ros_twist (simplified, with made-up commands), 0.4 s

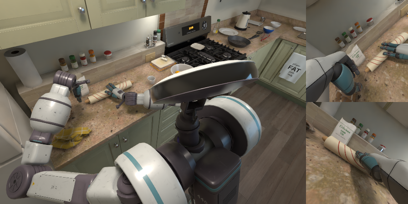R 822 -59 897, 43 1 -90, 90 4 43, 35, tips 72 128 91, 38 177 120, 6 190 125. L 790 195 1079, 1 0 -100, -98 18 -1, 28, tips 21 -34 154, 30 -82 155, 6 -82 154. Base. Camera -66 287 1796, 55 -45 -71, -60 -80 4

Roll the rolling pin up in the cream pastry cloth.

right_twist: {linear: {x: 0.045, y: 0.003, z: -0.002}, angular: {x: 0.00, y: 0.00, z: 0.00}}
right_gripper: {position: 0.034}
right_thumb: {thumb_x: 0.000, thumb_y: 0.000, thumb_z: 0.000}
right_index: {index_x: 0.000, index_y: 0.000, index_z: 0.000}
right_middle: {middle_x: 0.000, middle_y: 0.000, middle_z: 0.000}
left_twist: {linear: {x: 0.000, y: 0.000, z: 0.000}, angular: {x: 0.00, y: 0.00, z: 0.00}}
left_gripper: {position: 0.028}
left_thumb: {thumb_x: 0.000, thumb_y: 0.000, thumb_z: 0.000}
left_index: {index_x: 0.000, index_y: 0.000, index_z: 0.000}
left_middle: {middle_x: 0.000, middle_y: 0.000, middle_z: 0.000}
cmd_vel: {linear: {x: 0.000, y: 0.000}, angular: {z: 0.000}}
